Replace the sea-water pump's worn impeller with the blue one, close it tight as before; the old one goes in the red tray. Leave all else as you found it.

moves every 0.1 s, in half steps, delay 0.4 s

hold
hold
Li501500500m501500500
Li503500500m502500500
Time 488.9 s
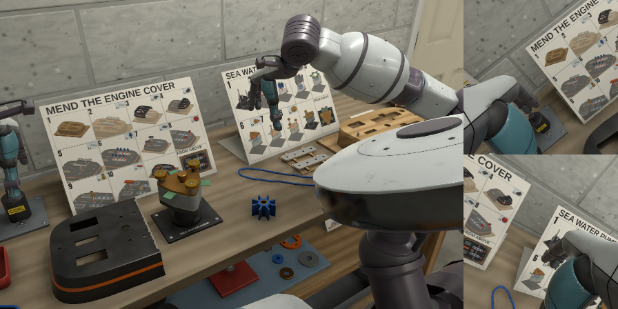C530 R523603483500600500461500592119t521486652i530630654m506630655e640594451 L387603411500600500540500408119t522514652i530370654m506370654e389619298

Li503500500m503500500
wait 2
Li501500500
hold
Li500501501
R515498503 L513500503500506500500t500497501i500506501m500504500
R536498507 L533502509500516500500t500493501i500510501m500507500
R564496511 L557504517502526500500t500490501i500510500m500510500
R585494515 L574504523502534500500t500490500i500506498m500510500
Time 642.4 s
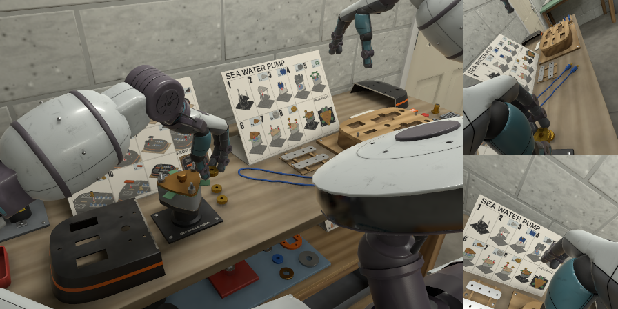C530 R582568503500600501461499592119t521488652i530628654m506628654e671585435 L483609428502600504439505421020t521463653i534423655m509423654e393588323

L498508498
hold
hold
hold
hold
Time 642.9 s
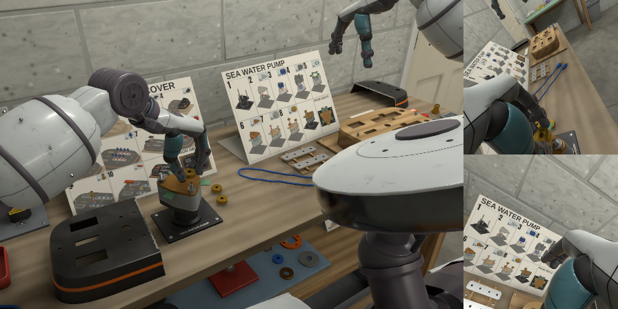C530 R582568503500600501461499592119t521488652i530628654m506628654e671585435 L475611427503600503431505427020t521463653i534423655m509423654e392591320

L504502497
L505504493
L504504491
L504502491
L503504493
L501506496
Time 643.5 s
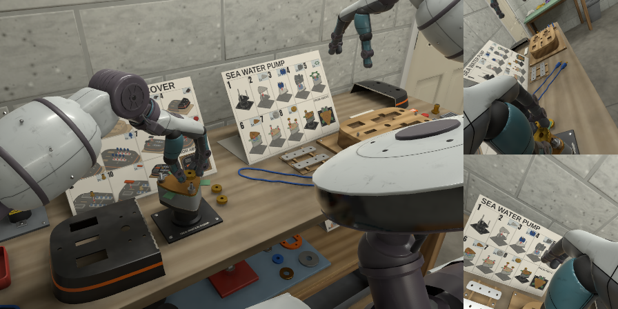C530 R582568503500600501461499592119t521488652i530628654m506628654e671585435 L475612426503600503431504427020t521463653i534423655m509423654e392591319

L502510498
L502510498
L500498500
Li498509497m500506499
hold
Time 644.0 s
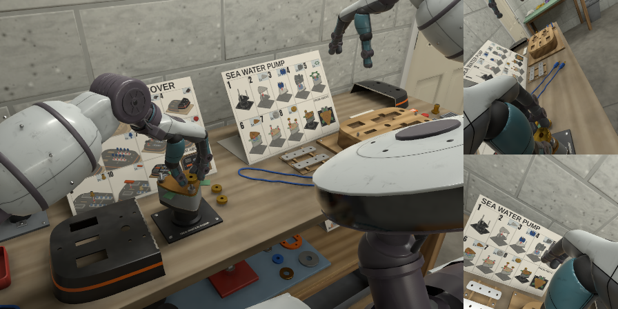C530 R582568503500600501461499592119t521488652i530628654m506628654e671585435 L476613425503600503432504427020t521463653i534423655m509423654e391592318

hold
hold
hold
hold
L500502500
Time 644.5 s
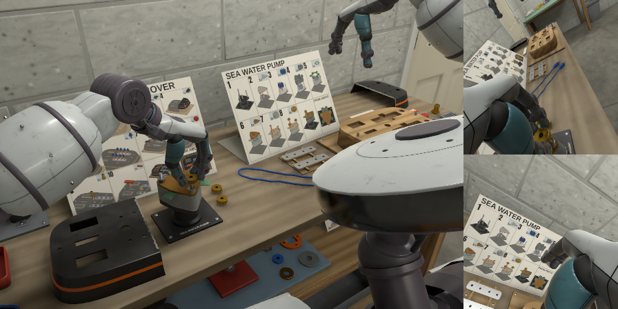C530 R582568503500600501461499592119t521488652i530628654m506628654e671585435 L476613425503600503431504427020t521463653i534423655m509423655e391592318

hold
L498502500
hold
hold
L500500498
hold
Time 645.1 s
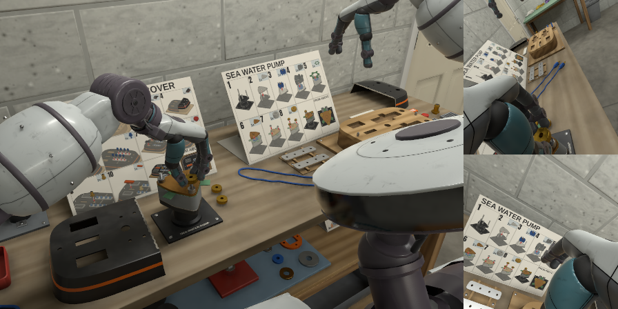C530 R582568503500600501461499592119t521488652i530628654m506628654e671585435 L476613425503600503431504427020t521463653i534423655m509423655e391592318

L502502498
hold
L502500500
hold
L502500502
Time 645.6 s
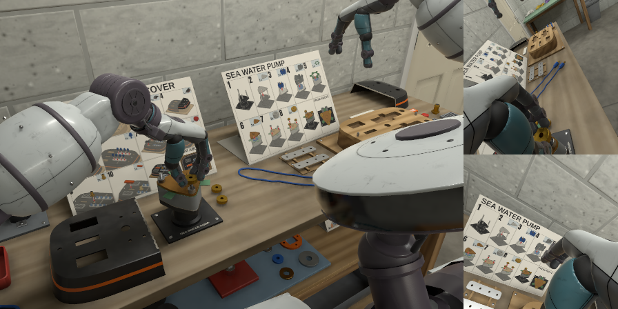C530 R582568503500600501461499592119t521488652i530628654m506628654e671585435 L476613425503600503431504427020t521463653i534423655m509423655e391592318

L502502502
L500502502
L500502502
hold
L498500502
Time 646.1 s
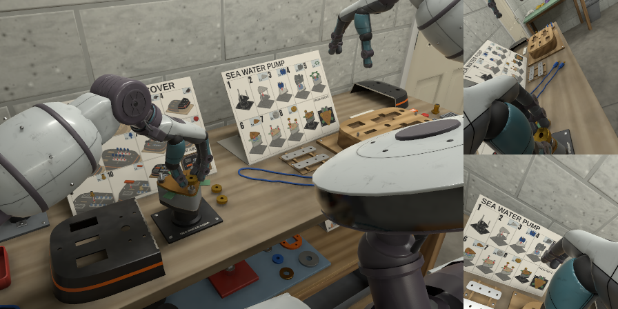C530 R582568503500600501461499592119t521488652i530628654m506628654e671585435 L476613425503600503431504427020t521464653i534423655m509423655e391592318

hold
L500502502
L502502500
hold
hold
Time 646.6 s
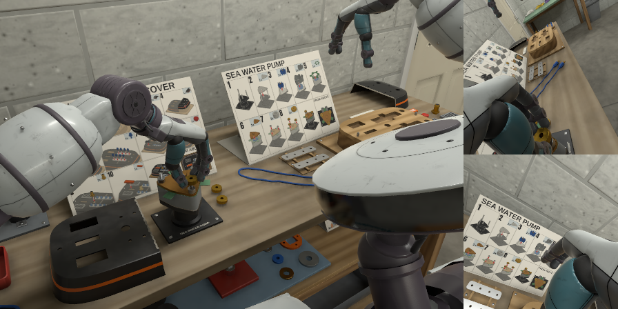C530 R582568503500600501461499592119t521488652i530628654m506628654e671585435 L476614425503600503431504427020t521464653i534423655m509423655e391592318

Lt503484496m499507497
L500502500
L500504498
L500506498
L500506498
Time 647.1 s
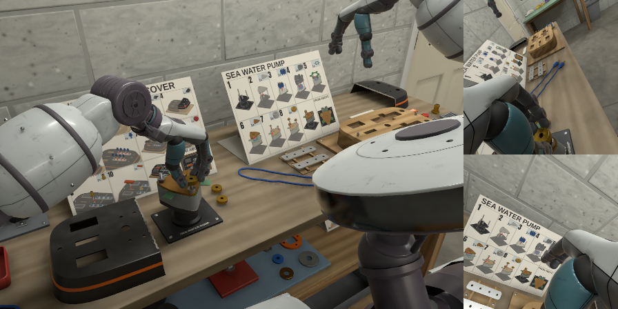C530 R582568503500600501461499592119t521488652i530628654m506628654e671585435 L476614425503600503431504427020t521464653i534423655m509423655e391593318

L500508500
L498508500
L500506500
L500500500
hold
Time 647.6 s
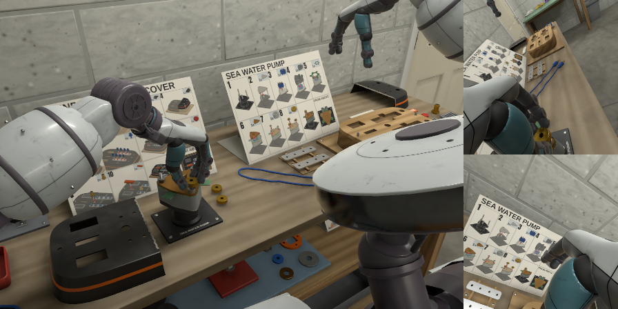C530 R582568503500600501461499592119t521488652i530628654m506628654e671585435 L476615424503600503431504427020t522464653i534423655m509424655e391593318

L500500500
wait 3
L500500500500528500500
L500502500500556500500
L498502500500564498500
L500500500500564500500e514514556
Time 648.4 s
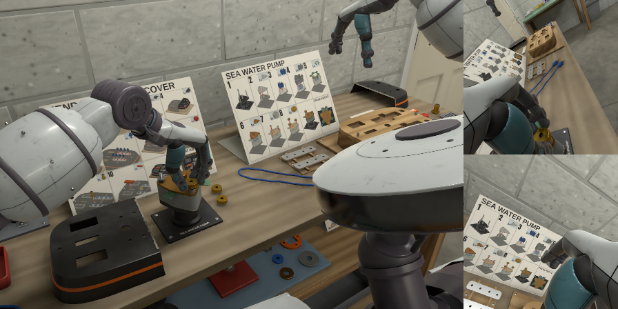C530 R582568503500600501461499592119t521488652i530628654m506628654e671585435 L476616424503600503431504427020t522464653i534423655m508424655e391594318

L500500500498566500500
L500500500498566500500e520508567
L500500502498564500500
L500500500498560500500
L500500500498538500500e517500543
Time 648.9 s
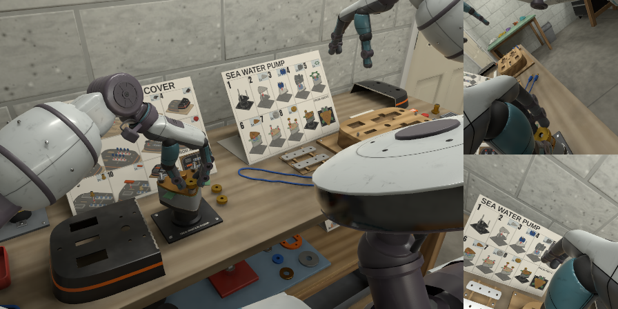C530 R582568503500600501461499592119t521488652i530628654m506628654e671585435 L476616424504600502405504470020t522463653i534422655m508423655e394599330

Lt501485496i498510497
hold
hold
Lt500488497i499508498m500505498
Lt500496499i500503499m500502499
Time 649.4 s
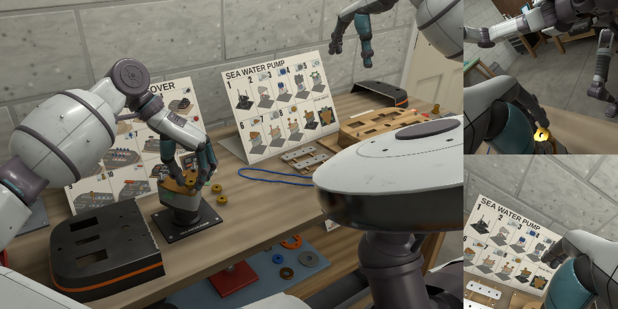C530 R582569503500600501461499592119t521488652i530628654m506628654e671585435 L476616425505600500402505517020t523463653i534422655m508423655e398600342

Lt501500500i500499500m500499500
Lt500501500
Li500499500m500499500
Lt500501500i500499500m500499500
Lt500503500i500497500m500497500
Lt500507500i500493500m500491500
Lt500509500i500491500m500489500
Lt500510500i500490500m500489500
Lt500510500i500490500m501490500
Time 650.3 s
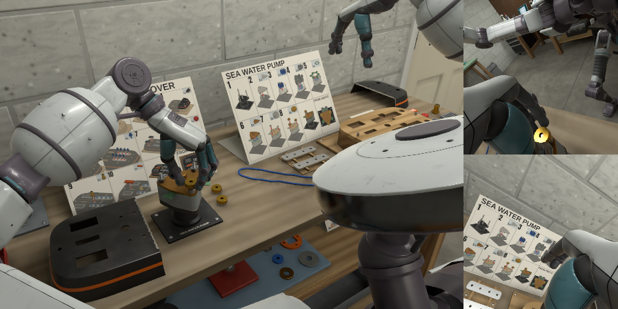C530 R582568503500600501461499592119t521488652i530628654m506628654e671585435 L476616424504600499401504516026t522466653i534419655m508420655e398600343

Lt500509500i500491499m501492499
Lt500505500
hold
Lm500499500
hold
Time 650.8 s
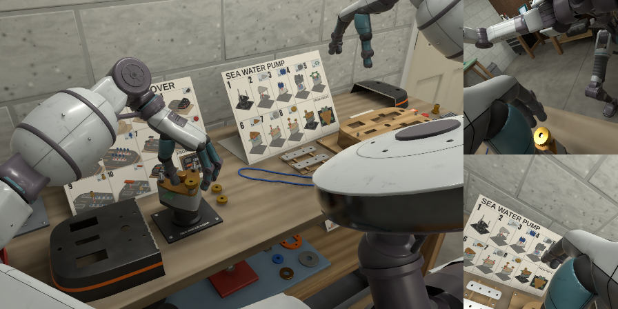C530 R582568503500600501461499592119t521488652i530628654m506628654e671585435 L476616424504600499401504516056t522480653i534404655m509404655e398600343

L500500500500494502500
L502502502499462506500
L506504501499426513500e479474441
L513508501497408515500
L518506506499410515500
L522506526502444508500
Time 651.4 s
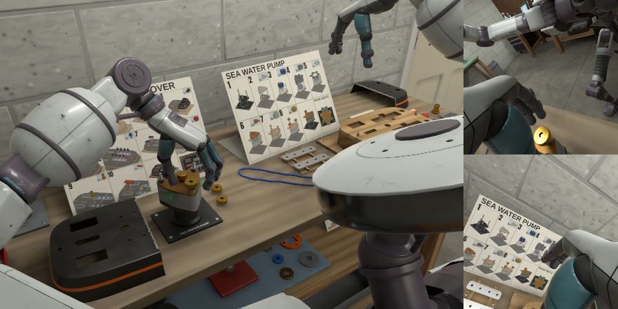C530 R582568503500600501461499592119t521488652i530628654m506628654e671585435 L476616425502600499400502505061t522483653i534402654m509402654e397599340

L523502542502480502500e508482521
L523502542e513488534
L527500531t499496500
L533500513t500492500
L538498498t503491500
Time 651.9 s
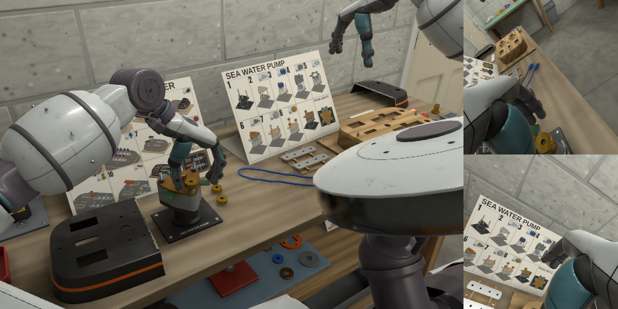C530 R582568502500600501461499592119t521488652i530628654m506628654e671585435 L480618429493600495415492448064t522486653i534402654m509402654e396592335

L533498483t507490500
L524498470502498500500t509493500
L510500461t513496501
L493500458t514503501
L475502468t510509501e486502462
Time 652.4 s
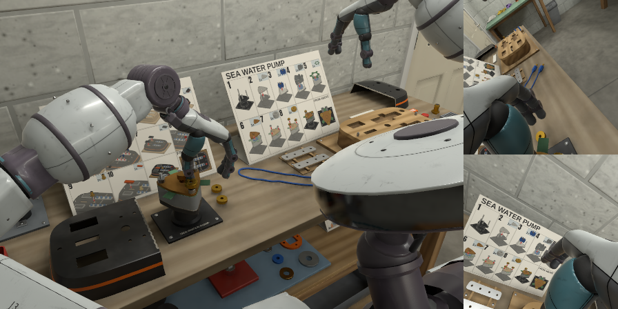C530 R582569503500600500461499592119t521488652i530628654m506628654e671585435 L487618433494600496414492449059t512481652i534402654m509402654e398591341

L464504483t504512501e489502468
L464502502t499513501e491504477
L468502515t496510501
L481500526t493506501
L492500532t493502500
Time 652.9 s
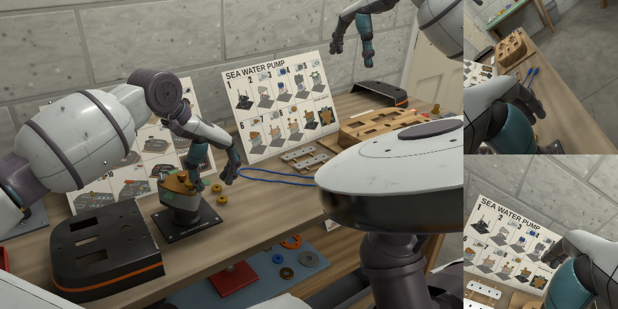C530 R582568502499600501461499592119t521488652i530628654m506628654e671585435 L485618425494600497415493448055t530476653i534402654m509402654e395591333

L509500531t493498500
L522498526t494494500
L533498513t497492500
L537500500t500490500
L534500485t505488500e503492504
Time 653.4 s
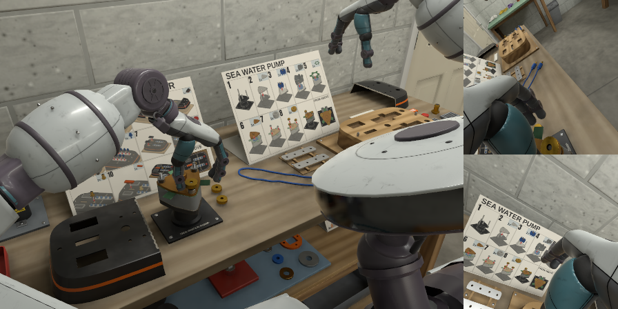C530 R582568503500600501461499592119t521488652i530628654m506628654e671585435 L481618432494600496415493448069t522491653i534402654m509402654e396592336

L526498470t511489500e498490490
L512498461t515493501e491496475
L495502458t517501501e487502466
L475502468t513509502
L464504483t506512502
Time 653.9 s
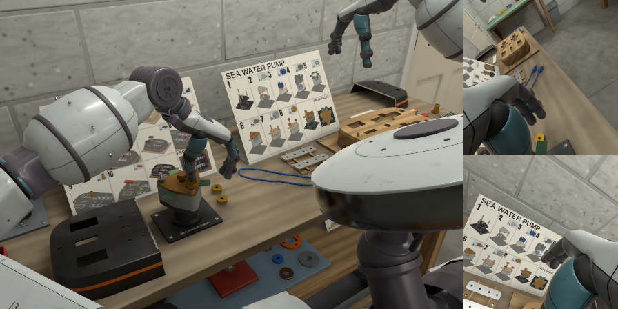C530 R582568503500600500461499592119t521488652i530628654m506628654e671585435 L488618432494600497414493449054t510476651i534402654m509402654e398590340

L463504500t500513501
L468502515t496511501
L481500526t494507500
L495500534t493503500
L509500533t493499500
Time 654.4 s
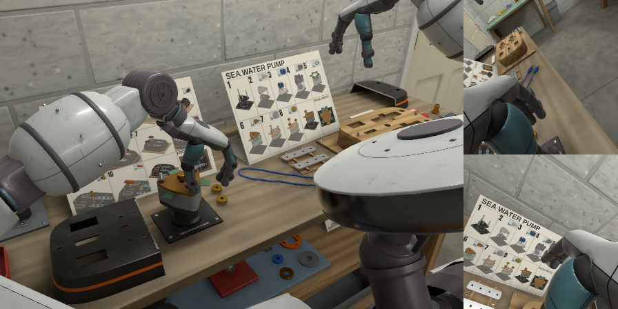C530 R581568502500600501461499592119t521488652i530628654m506628654e671585435 L483618426494600497415493448058t531480653i534402654m509402654e395592333

L522500526t493494500e512490530
L532502514t495491500e511486524
L537500500t499488500e508492517
L533498483t504487500
L526498470t510488500
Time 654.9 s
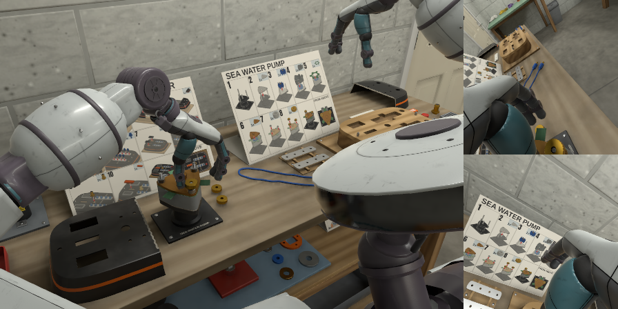C530 R581568503500600501461499592119t521488652i530628654m506628654e671585435 L482618433494600496415493448071t520492653i534402654m509402654e397592338

L512500461t514494500
L495502458t516501501
L477502468t512508502
L464504483t506512502
L462504502t500512501
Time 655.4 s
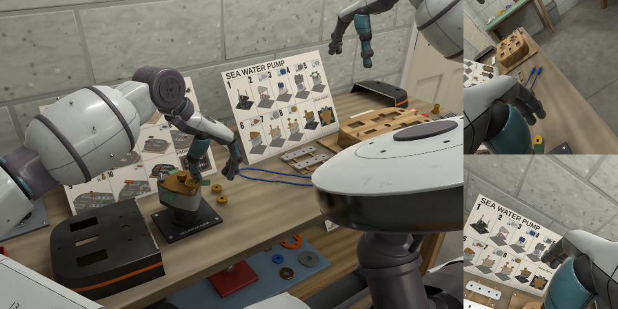C530 R582569503500600500461499592119t521488652i530628654m506628654e671585435 L489618430494600497414493449049t516471651i534402654m509402654e397591339

L468502513t496511501e498500492
L482500512t493507500e499496496
Lt492503500
Lt493500500
Lt495498500
